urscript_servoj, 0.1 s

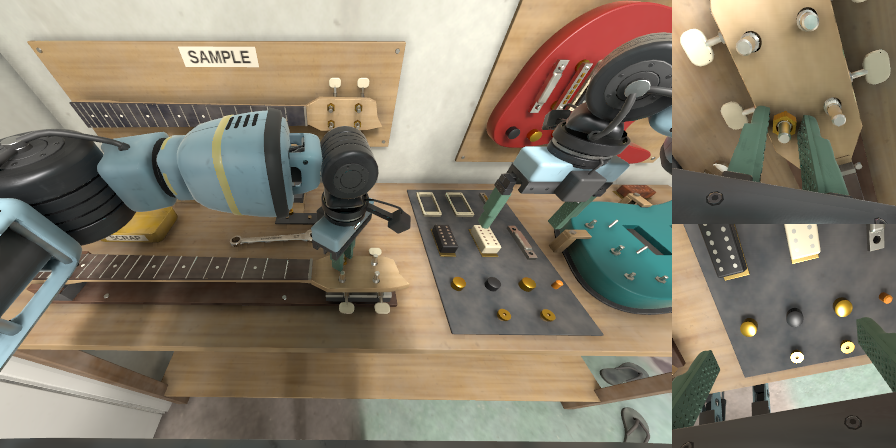R joints 131 58 -88 107 -80 100 50, 479 -309 1016, 0 0 -100, -1 -100 0, 110. L joints 121 12 -92 95 93 -88 139, 466 -11 924, 0 0 -100, -83 56 0, 24. Torso joints 392. Base. Camera 200 0 1296, 69 0 -72, 1 -100 0
servoj([2.2779, 1.0193, -1.5431, 1.8699, -1.3961, 1.7419, 0.8725]) # right
rq_move(1) # right
servoj([2.1183, 0.2020, -1.6134, 1.6515, 1.6246, -1.5391, 2.4196]) # left
rq_move(199) # left
set_torso([0.392])
set_base([0.000, 0.000, 0.0000])

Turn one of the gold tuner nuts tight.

servoj([2.2790, 1.0195, -1.5424, 1.8699, -1.3954, 1.7428, 0.8727]) # right
rq_move(2) # right
servoj([2.1205, 0.2014, -1.6146, 1.6508, 1.6271, -1.5384, 2.6462]) # left
rq_move(255) # left
